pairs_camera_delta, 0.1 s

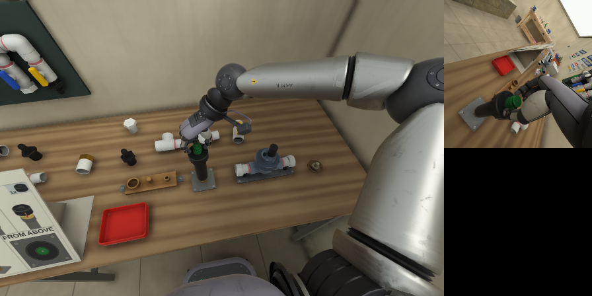R -66 0 514, 0 56 83, -95 27 -18, 21, tips 13 16 104, 13 62 105, 5 37 60, -8 34 54. Base. Head -9 55. Camera 623, 0 -57 -82

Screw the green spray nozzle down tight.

position x=+0 y=+0 z=+1 rotation rx=+0.0 ry=-17.6 rz=-26.5 grip=+1 thumb thumb_x=+0 thumb_y=-1 thumb_z=+0 index index_x=+0 index_y=+0 index_z=+0 middle middle_x=+0 middle_y=+0 middle_z=+1 ring ring_x=+0 ring_y=+0 ring_z=+0
